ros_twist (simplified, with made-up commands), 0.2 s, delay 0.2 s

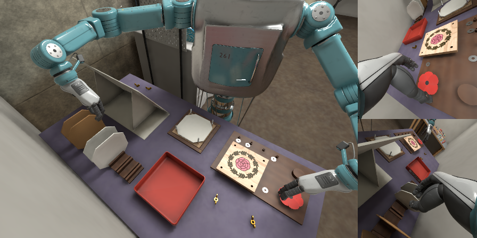R 507 -464 200, 2 -14 -99, 35 93 -13, 19, tips 15 30 124, 21 63 125, 4 64 126. L 571 259 63, 0 0 -100, -38 92 0, 89, tips 15 5 124, 21 -99 125, 4 -99 125. Base. Camera 830 -54 656, -61 -18 -77, -25 97 -3

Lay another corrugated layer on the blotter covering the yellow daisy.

right_twist: {linear: {x: 0.009, y: -0.127, z: -0.067}, angular: {x: 0.12, y: -0.23, z: -0.05}}
right_gripper: {position: 0.019}
right_thumb: {thumb_x: 0.000, thumb_y: 0.000, thumb_z: 0.000}
right_index: {index_x: 0.000, index_y: 0.000, index_z: 0.000}
right_middle: {middle_x: 0.000, middle_y: 0.000, middle_z: 0.000}
left_twist: {linear: {x: 0.000, y: 0.000, z: 0.000}, angular: {x: 0.00, y: 0.00, z: 0.00}}
left_gripper: {position: 0.089}
left_thumb: {thumb_x: 0.000, thumb_y: 0.000, thumb_z: 0.000}
left_index: {index_x: 0.000, index_y: 0.000, index_z: 0.000}
left_middle: {middle_x: 0.000, middle_y: 0.000, middle_z: 0.000}
cmd_vel: {linear: {x: 0.000, y: 0.000}, angular: {z: 0.00}}
